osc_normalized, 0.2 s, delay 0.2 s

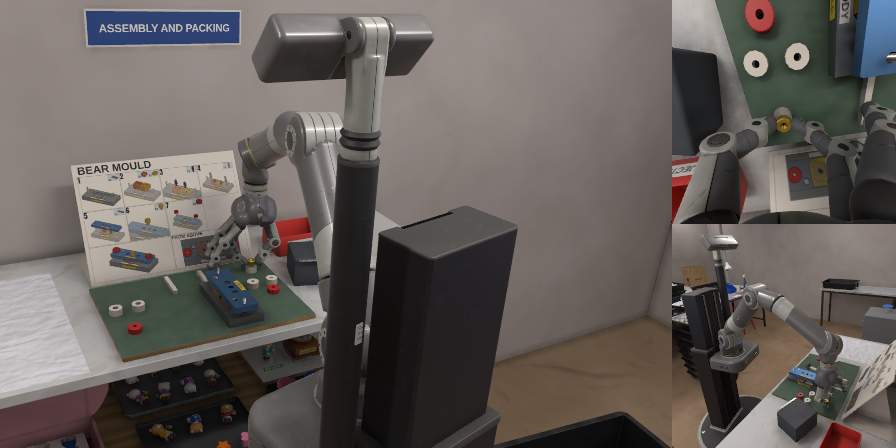R 667 -206 50, 2 4 -100, 40 91 4, 15, tips 0 -21 175, 30 106 171, 0 18 177, -30 106 171. Base. Camera -639 730 812, 67 -63 -38, -66 -75 6

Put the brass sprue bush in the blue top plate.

[-0.028, 0.032, 0.104, 0.000, 0.000, 0.000, 1.00, 0.000, 0.007, -0.003, 0.000, -0.009, 0.006, 0.000, -0.016, -0.006, 0.000, -0.017, 0.010, 0.000, 0.000, 0.000]
